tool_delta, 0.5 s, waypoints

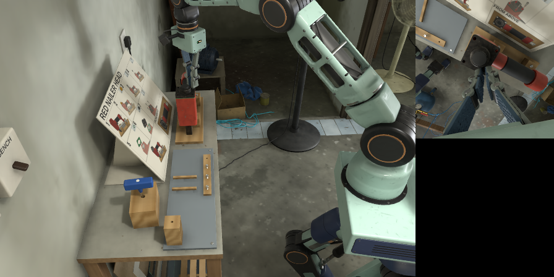R -76 569 991, 0 100 1, -70 0 72, 7. Base. Camera 783, -3 64 77, 100 4 0

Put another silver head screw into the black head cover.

R500500496500500500510 B500500500
